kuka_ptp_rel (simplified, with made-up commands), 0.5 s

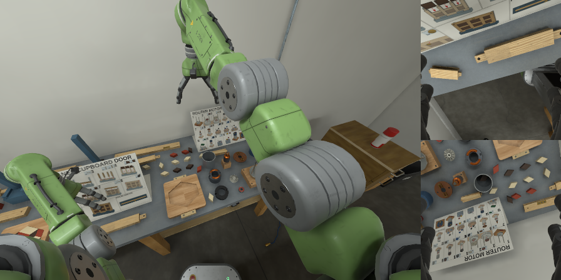R joints -24 115 -13 11 119 149 53, 635 50 545, 0 0 -100, 0 100 0, 126, tips 18 -74 147, 18 74 147, -18 74 147, -18 -74 147. L joints 50 -14 88 39 60 -147 99, 355 527 226, 0 0 -100, 0 -100 0, 126, tips 18 74 147, 18 -74 147, -18 -74 147, -18 74 147. Torso joints 845. Base. Head 0 45. Camera 116 2 834, 71 0 -71, 0 -100 0

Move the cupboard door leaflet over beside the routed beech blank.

R: PTP_REL {A1 -0.05, A2 -0.66, A3 0.22, A4 0.89, A5 -1.01, A6 1.19, A7 -0.95}
L: PTP_REL {A1 -12.79, A2 4.76, A3 -1.97, A4 6.97, A5 -14.33, A6 2.07, A7 -5.09}
L: GRIP(99.2)
L: SET_thumb({thumb_x 0.0, thumb_y -15.9, thumb_z 0.3})
L: SET_index({index_x 0.0, index_y 19.6, index_z 0.4})
L: SET_middle({middle_x 0.0, middle_y 19.6, middle_z 0.4})
L: SET_ring({ring_x 0.0, ring_y -19.5, ring_z 0.4})
